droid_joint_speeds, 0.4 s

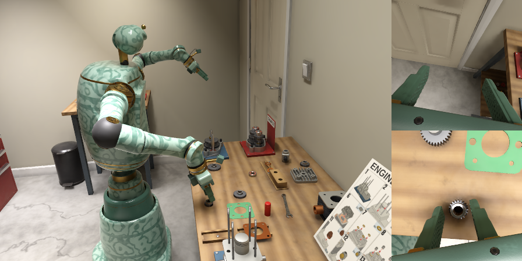R joints 73 91 -91 116 89 -58 -149, 397 -440 42, 27 8 -96, 27 -96 0, 38. L joints 46 96 -23 126 -123 72 16, 482 413 306, 70 -3 -72, -4 -100 -1, 79. Torso joints 298. Base. Camera 316 -1413 691, 4 93 -37, 100 -7 -6

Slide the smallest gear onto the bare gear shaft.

[-0.06, -0.05, -0.04, -0.06, -0.10, 0.11, 0.00, 0.65, 0.00, 0.00, 0.00, 0.00, 0.00, 0.00, 0.00, 0.28, 0.000, 0.000, 0.000, 0.000]
